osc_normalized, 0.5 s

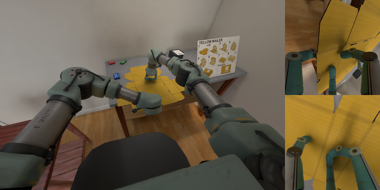R 714 -223 4, 19 0 -98, -98 9 -19, 42, tips 0 -72 149, 6 -5 128, -5 -5 128. L 473 -143 -1, 59 -12 -80, 63 69 36, 43, tips 0 30 132, 26 -15 132, -26 -15 132. Base. Camera 102 -19 504, 67 -15 -73, -22 -97 0

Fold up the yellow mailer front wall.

[0.031, 0.000, 0.046, -0.004, -0.052, 0.004, 0.53, 0.000, 0.010, -0.003, 0.003, -0.003, 0.007, -0.001, 0.001, 0.009, -0.002, 0.000, 0.001, 0.000, 0.000, 0.000, 0.38, 0.000, 0.000, 0.000, 0.000, 0.000, 0.000, 0.000, 0.000, 0.000, 0.003, 0.000, 0.001]
